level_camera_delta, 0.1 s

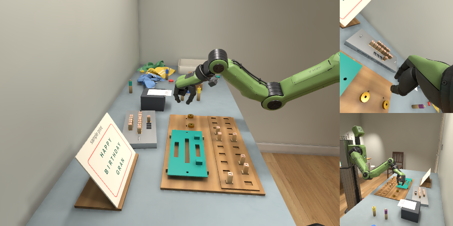R 64 367 905, -2 95 31, -97 -9 22, 10, tips 15 29 124, 15 65 126, 6 43 74, -10 40 66. Base. Camera 482, 1 42 91, 100 -3 0

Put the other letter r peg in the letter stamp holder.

R550501505501511497501t500501500i500500500m500500500r500500500 B500500500
